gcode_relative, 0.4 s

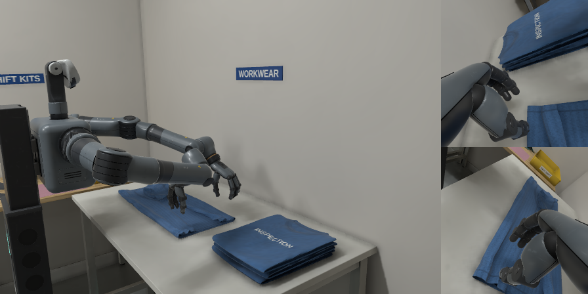R 372 -296 910, -1 -1 -100, 1 100 -1, 47, tips 17 15 123, 26 78 124, 6 79 125, -15 79 121. L 590 -289 911, -2 -2 -100, -44 90 -1, 47, tips 17 -15 123, 26 -79 124, 6 -79 124, -15 -78 121. Base. Camera -221 -1450 1405, 55 81 -20, 82 -57 -3

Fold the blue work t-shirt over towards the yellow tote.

T1 G91 G1 X-0.1 Y-0.1 Z-26.3 A0.0 B0.0 C0.0 S47.3
T2 G91 G1 X0.5 Y0.3 Z-26.7 A0.0 B0.0 C0.0 S47.1
